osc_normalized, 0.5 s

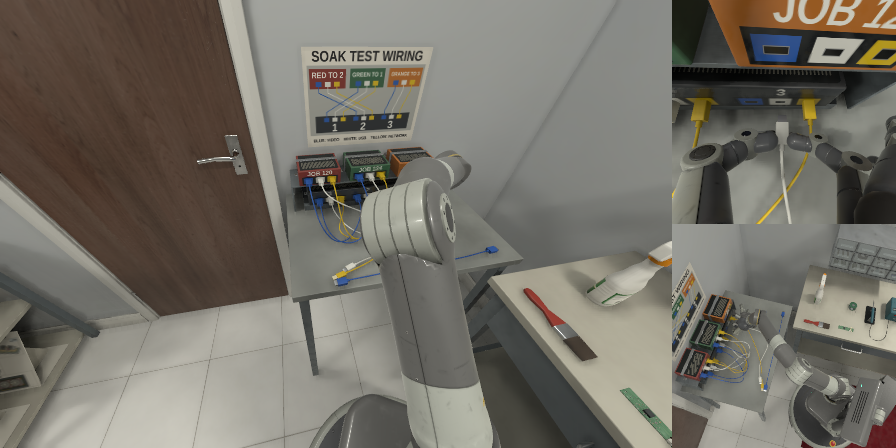R 803 130 51, 59 22 -77, 40 -91 4, 10, tips 0 -19 157, 30 126 155, 0 14 160, -30 122 159. Base. Head 17 41. Camera 37 207 558, 71 20 -67, 28 -96 1

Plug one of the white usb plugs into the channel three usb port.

[0.020, 0.017, -0.013, -0.006, 0.006, 0.026, 1.00, 0.000, 0.000, 0.000, 0.000, 0.000, 0.000, 0.000, 0.000, 0.000, 0.000, 0.000, 0.000, 0.000, 0.000, 0.000, 0.000, 0.000]
